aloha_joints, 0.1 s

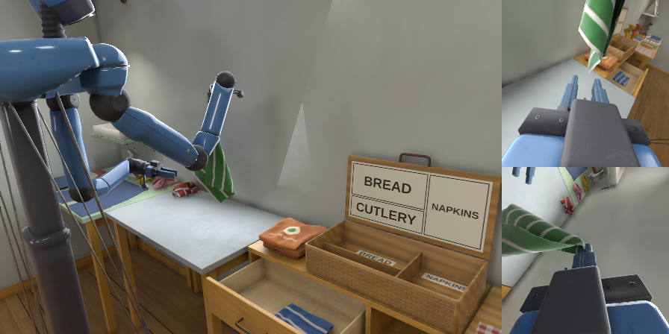R joints -3 44 107 56 -106 -118, 612 -9 1392, 30 81 -50, 17 47 87, 2. L joints 28 -6 106 76 -84 -79, 492 192 1081, 58 -78 -22, -80 -60 0, 29. Torso joints 814. Base. Camera -356 -1269 1547, 66 71 -27, 72 -69 -7
[0.492, -0.101, 1.842, 1.323, -1.465, -1.375, 0.31, -0.053, 0.771, 1.863, 0.976, -1.843, -2.060, 0.02, 0.814, 0.000, 0.000, 0.000]

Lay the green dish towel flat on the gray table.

[0.502, -0.089, 1.829, 1.339, -1.495, -1.381, 0.31, -0.046, 0.779, 1.848, 1.004, -1.855, -2.078, 0.01, 0.814, 0.000, 0.000, 0.000]
